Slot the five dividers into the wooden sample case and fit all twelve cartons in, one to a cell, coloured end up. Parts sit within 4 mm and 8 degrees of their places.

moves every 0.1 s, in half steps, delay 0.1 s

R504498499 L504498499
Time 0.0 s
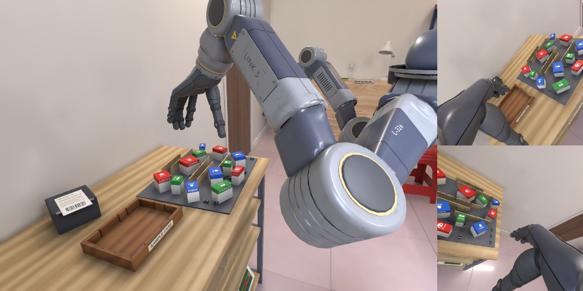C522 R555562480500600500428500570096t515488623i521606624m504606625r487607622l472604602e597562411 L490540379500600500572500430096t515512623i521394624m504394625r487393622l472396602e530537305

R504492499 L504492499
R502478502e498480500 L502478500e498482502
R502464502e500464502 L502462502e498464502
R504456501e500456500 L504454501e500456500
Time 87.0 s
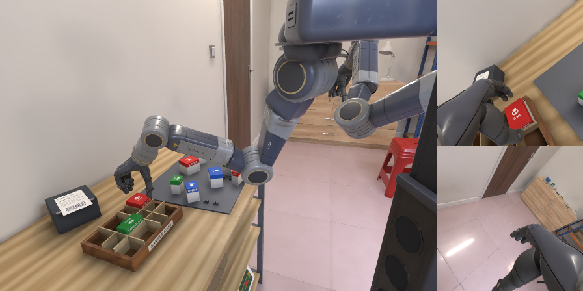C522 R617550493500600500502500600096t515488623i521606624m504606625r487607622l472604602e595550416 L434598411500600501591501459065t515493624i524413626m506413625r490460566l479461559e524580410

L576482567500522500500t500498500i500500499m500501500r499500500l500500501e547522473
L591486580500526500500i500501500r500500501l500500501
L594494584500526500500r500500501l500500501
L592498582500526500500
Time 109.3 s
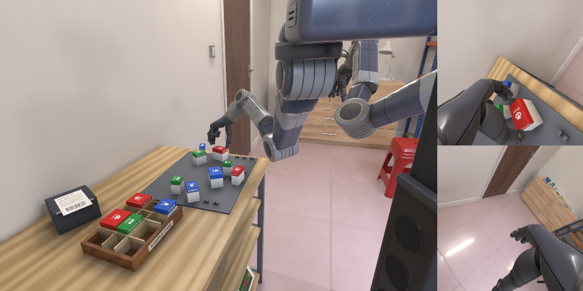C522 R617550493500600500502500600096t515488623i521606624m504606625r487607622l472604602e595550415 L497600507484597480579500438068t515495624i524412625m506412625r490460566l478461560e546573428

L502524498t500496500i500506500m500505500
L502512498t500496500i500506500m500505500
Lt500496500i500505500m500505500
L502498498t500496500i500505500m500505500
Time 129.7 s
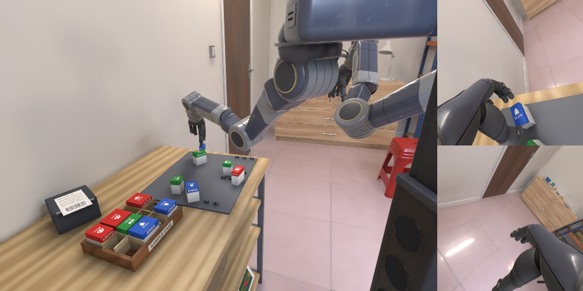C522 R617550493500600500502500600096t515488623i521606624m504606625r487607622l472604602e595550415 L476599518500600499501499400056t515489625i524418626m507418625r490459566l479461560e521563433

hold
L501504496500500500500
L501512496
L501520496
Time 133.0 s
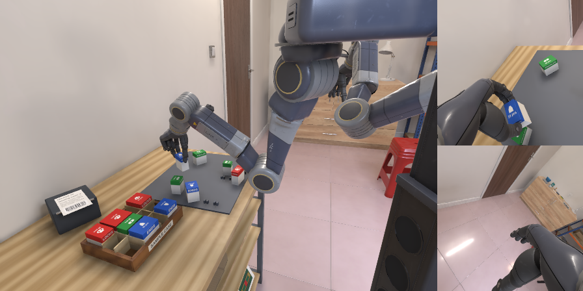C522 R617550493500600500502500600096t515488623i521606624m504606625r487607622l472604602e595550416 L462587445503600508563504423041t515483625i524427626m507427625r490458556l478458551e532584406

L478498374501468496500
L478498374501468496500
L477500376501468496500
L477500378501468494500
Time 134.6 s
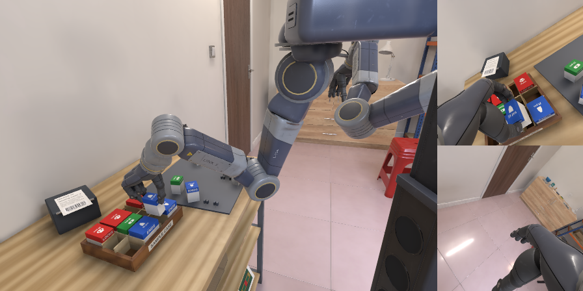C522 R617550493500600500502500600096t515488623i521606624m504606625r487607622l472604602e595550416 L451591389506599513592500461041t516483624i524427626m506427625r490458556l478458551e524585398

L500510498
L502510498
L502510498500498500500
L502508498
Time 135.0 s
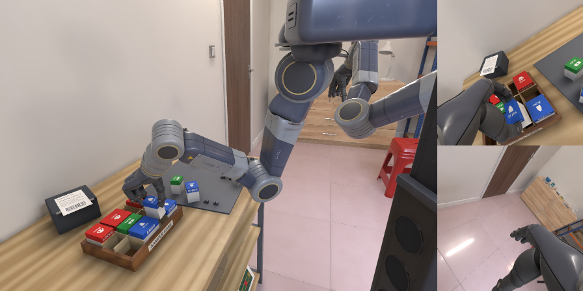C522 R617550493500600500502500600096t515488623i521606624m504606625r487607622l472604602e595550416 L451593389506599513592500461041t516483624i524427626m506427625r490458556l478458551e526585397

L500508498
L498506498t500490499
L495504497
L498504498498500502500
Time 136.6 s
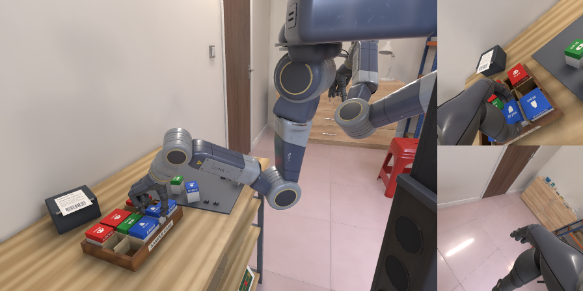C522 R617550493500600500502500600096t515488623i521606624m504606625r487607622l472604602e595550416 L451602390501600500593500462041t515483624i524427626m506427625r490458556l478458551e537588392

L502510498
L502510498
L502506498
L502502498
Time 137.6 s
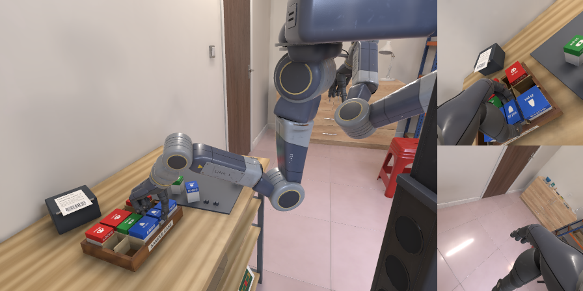C522 R617550493500600500502500600096t515488623i521606624m504606625r487607622l472604602e595550416 L451604390501600501593500462042t515484624i524427626m506426625r490458556l478458551e539589391

Lt500503500i500497500m500496500
L502492500t501500500i500499500m500499500
L507474503500506502500t500504500i500494500m500495500r500500501l500500501
L514456509501514504500t500510500i500487500m500489500r500500503l500501503
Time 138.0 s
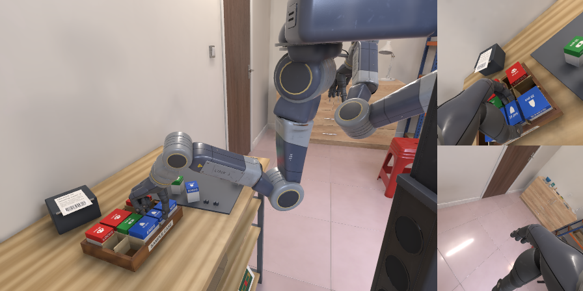C522 R617550493500600500502500600096t515488623i521606624m504606625r487607622l472604602e595550416 L451603390501600501592500462047t515486624i524424626m506423625r490458556l478458551e539589391

L543458540503536505500t500509500r500501504
L575470572504556507500m500493500r500502507l501502505
L590486585502566510500t500501500i500498500r500500504l500500503
L595494588501568512500r500500504l500500503
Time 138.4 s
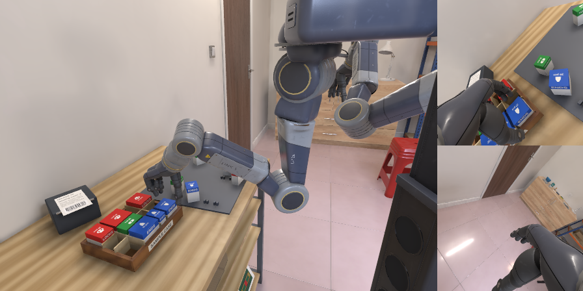C522 R616550493500600500502500600096t515488623i521606624m504606625r487607622l472604602e595550416 L462595402496600502576505435068t515495625i524412626m506413625r490459562l479460555e542589389

L595498590501570512500r500500502l500500502
L595500590501570512500
L595502590499568513500r500500502l500500501
L595502590497568513500r500501501l500500501
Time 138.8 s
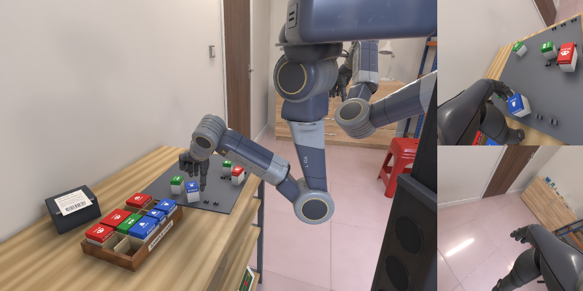C522 R617550493500600500502500600096t515488623i521606624m504606625r487607622l472604602e595550416 L482595421488599506533510406068t515494625i524411626m506412625r490459565l478460558e553589377

L595500590497568513500r500501501
L595500590495568513500
L593504586495566515500l501501501
L585510580495560513500
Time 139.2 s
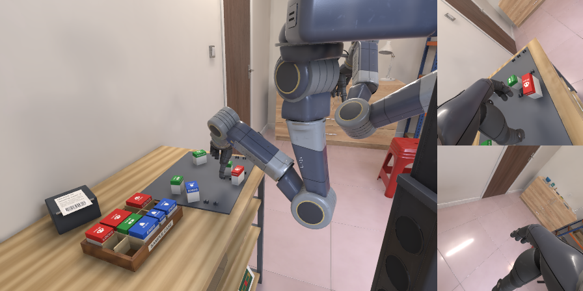C522 R617550493500600500502500600096t515488623i521606624m504606625r487607622l472604602e595550416 L502595441481598509481506402068t515494625i524411626m506412625r490460566l478460559e553589372

L562516558494544510500
L538516535497526507500
L519510514501512504500
hold
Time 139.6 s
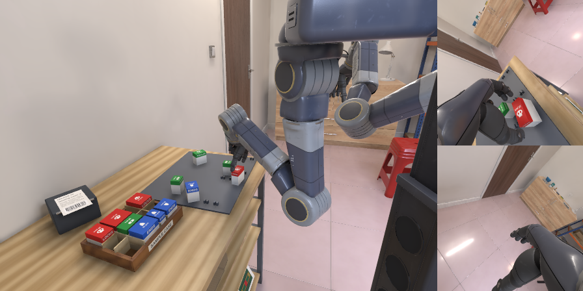C522 R617550493500600500502500600096t515488623i521606624m504606625r487607622l472604602e595550416 L514599453477597512454500411068t515494625i524411626m506412625r490460566l479461560e550589375

hold
hold
L500506498
L500514498
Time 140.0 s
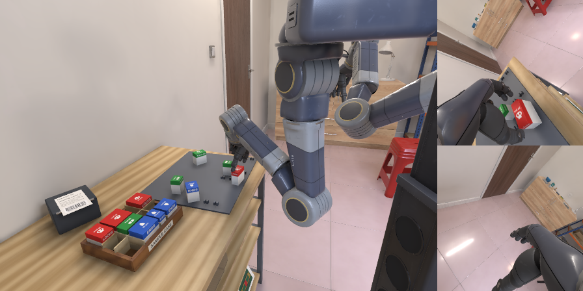C522 R617550493500600500502500600096t515488623i521606624m504606625r487607622l472604602e595550416 L514599453477596513453500412068t515494625i524411626m506412625r490460566l479461560e550589374

L500522498
L500526498t500497500i500502500m500504500
L502520498500500500500t500496500i500503500m500505500
L502512498t500496500m500505500
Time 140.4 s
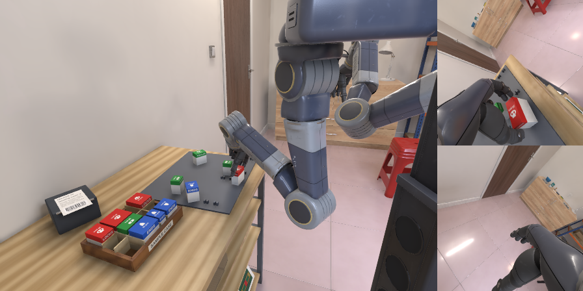C522 R617550493500600500502500600096t515488623i521606624m504606625r487607622l472604602e595550416 L513604453477597512453500412065t515493625i524412626m506414625r490460566l479461560e551589372

L502506498t500496500i500503500m500505500
Lt500496500i500503500m500505500
Lt500496500i500503500m500505500
Lt500501500i500504500m500499500
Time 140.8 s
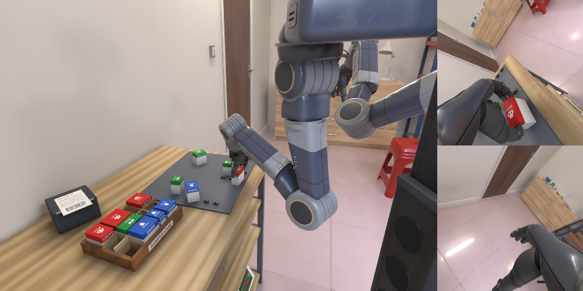C522 R617550493500600500502500600096t515488623i521606624m504606625r487607622l472604602e595550416 L513606453477597512453500412057t515489625i524416626m506419625r490460566l479461560e551589371

Li500504500m500499500
Li500504500
Li500505500
Lt500497500i500501500m500501500
Lt500492499i499502499m500504499r500499498l500500498
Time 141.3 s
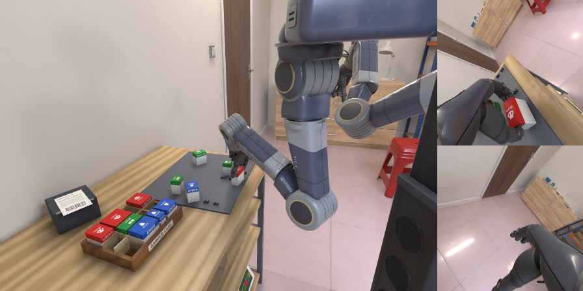C522 R617550493500600500502500600096t515488623i521606624m504606625r487607622l472604602e595550416 L513606453477597512453500412057t515491625i524420626m506419625r490460566l479461560e551589371

L502496498t500489499i499502499m500505499r500500497
L502478498500496500500t500491499i499504499l501500497
L497454497500490500500t500491500i500506500m500505500r500500497
L481430486502476500500r500500497l501499497
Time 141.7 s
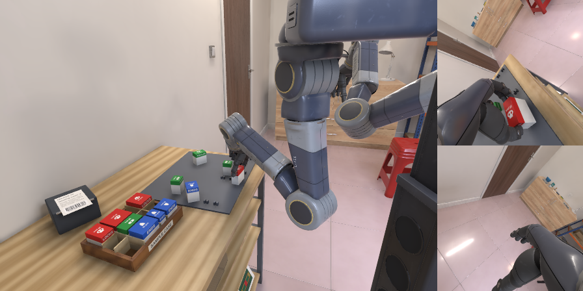C522 R617550493500600500502500600096t515488623i521606624m504606625r487607622l472604602e595550416 L513604453477597512454500411053t515488624i524420625m506420625r490460563l479461557e551589371

L457418473503458497500r500500497
L433436455503450497500
L414462443503448497500m500504499r500500497l500500498
L402484437503448497500
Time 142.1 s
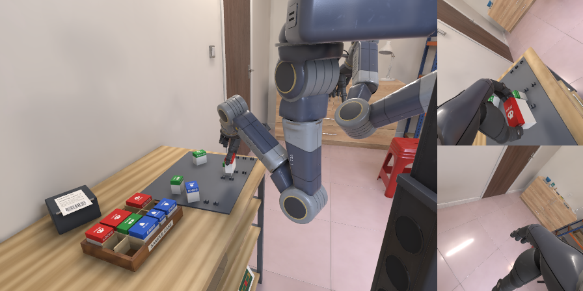C522 R617550493500600500502500600096t515488623i521606624m504606625r487607622l472604602e595550416 L504589447476597508480503402053t515489625i524421626m506421626r491460560l479460554e549589378

L400494436503448497500
L400498436501448496500t501490499r499499498l500499498
L400498436501448496500
L400500436501448496500
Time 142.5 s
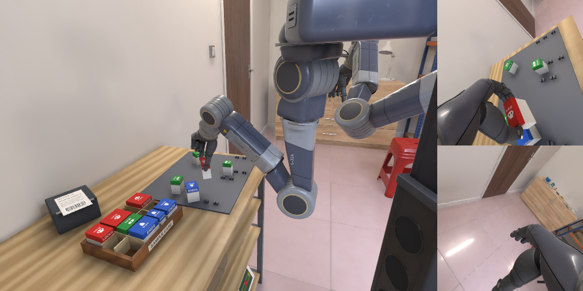C522 R617550493500600500502500600096t515488623i521606624m504606625r487607622l472604602e595550416 L482587433478597500520505402053t515489625i524421626m506421625r490460558l479460552e546590385

L400500436501448496500t501491499r500498499l500499499
L400498436501448496500
L400496436501448496500
L400498436501448496500
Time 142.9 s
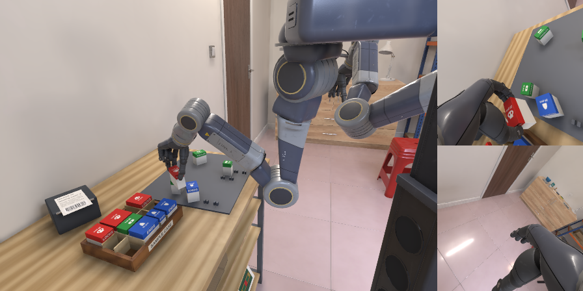C522 R617550493500600500502500600096t515488623i521606624m504606625r487607622l472604602e595550416 L460587419483598494557505418053t515489624i524421626m506421625r490458556l478459551e537588395

L400500436501448496500
L403502439501452496500
L410504444501456496500e438466534
L434510459499466496500
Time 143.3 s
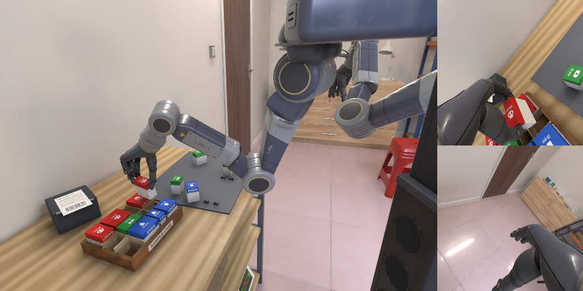C522 R617550493500600500502500600096t515488623i521606624m504606625r487607622l472604602e595550416 L438588405491599491584502446053t515489624i524421626m506421625r490458556l478458551e522582404

L462512476500480498500
L483508489498492500500
L497500495498498502500
L502498500
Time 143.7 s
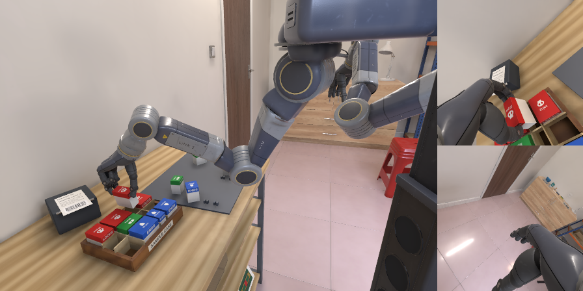C522 R616550493500600500502500600096t515488623i521606624m504606625r487607622l472604602e595550416 L428590399496599489592500461053t515489624i524421626m506421625r490458556l478458551e516579407

hold
hold
hold
L502500498
L503504497
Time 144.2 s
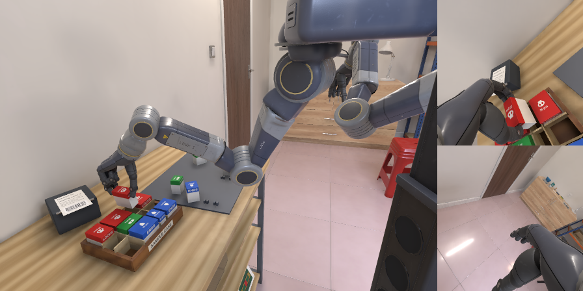C522 R617550493500600500502500600096t515488623i521606624m504606625r487607622l472604602e595550416 L428590399495599489592500461053t515489624i524421626m506421625r490458556l478458551e516579407

L504508499498502502500
L502510500
L502510500500502502500
L504510499500502502500
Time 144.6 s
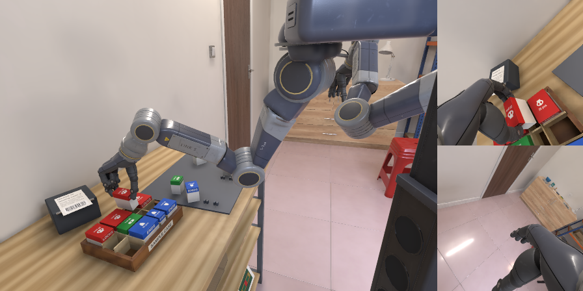C522 R617550493500600500502500600096t515488623i521606624m504606625r487607622l472604602e595550416 L428592399494599488592501460053t515489624i524421626m506421625r490458556l478458551e518580406

L503508497
L502508498
L503508495
L505506493
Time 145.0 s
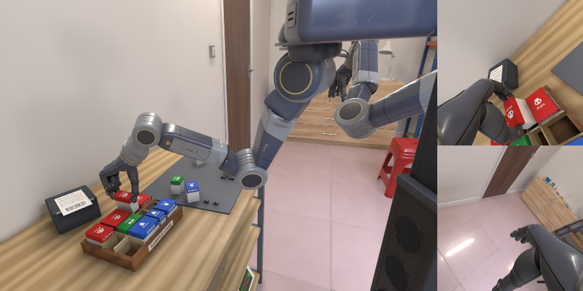C522 R617550493500600500502500600096t515488623i521606624m504606625r487607622l472604602e595550416 L428595399493599489591502460053t515489624i524421626m506421625r490458556l478458551e519581405

L505504495498500500500
L504504499493500504500
L505506505489500505500
L506508507489500505500
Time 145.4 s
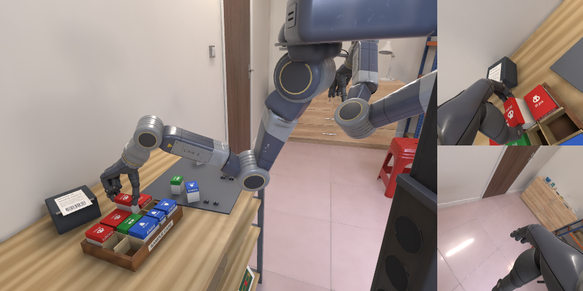C522 R617550493500600500502500600096t515488623i521606624m504606625r487607622l472604602e595550416 L428596398492599486591501460053t515489624i524421626m506421625r490458556l478458551e521582404

L503508505491500504500
L503508505491500506500
L503508503491500504500
L502508502495500503500
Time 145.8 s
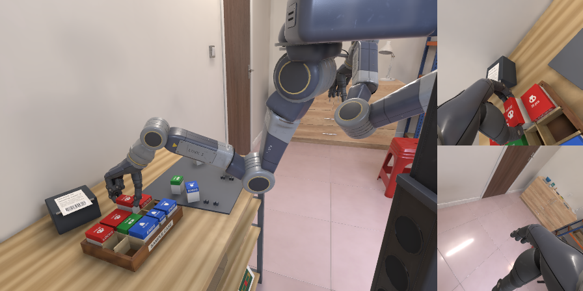C522 R617550493500600500502500600096t515488623i521606624m504606625r487607622l472604602e595550416 L429598400489597478591501459053t515489624i524421626m506421625r490458556l478458551e525583403

L502510500
L502510498
L502510498
L503510497
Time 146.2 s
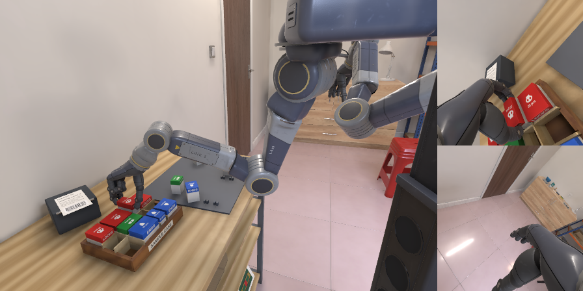C522 R617550493500600500502500600096t515488623i521606624m504606625r487607622l472604602e595550416 L429601400488596476591501459053t515489624i524421626m506421625r490458556l478458551e527584402

L502510500
L502508500
L502508498
L502506498
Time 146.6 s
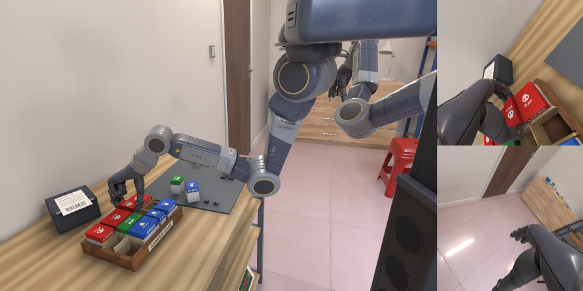C522 R617550493500600500502500600096t515488623i521606624m504606625r487607622l472604602e595550416 L429603400488596476591501459053t515489624i524421626m506421625r490458556l478458551e528585402

hold
hold
L502496498t500493500i499504500
Lt500497500i500501500m500501500
Lt500501500i500499500m500499500
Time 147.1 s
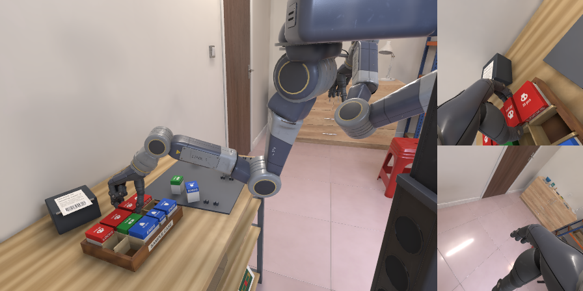C522 R617550493500600500502500600096t515488623i521606624m504606625r487607622l472604602e595550416 L429604400488596476591501459053t515489624i524421626m506421625r490458556l478458551e528585401

Lt500502500i500498500m500498500
L502496500t500503500i500497500m500497500
L502492500t500504500i500496500m500496500
L504474501500498500500i500494500m500494500r500502503l500501501
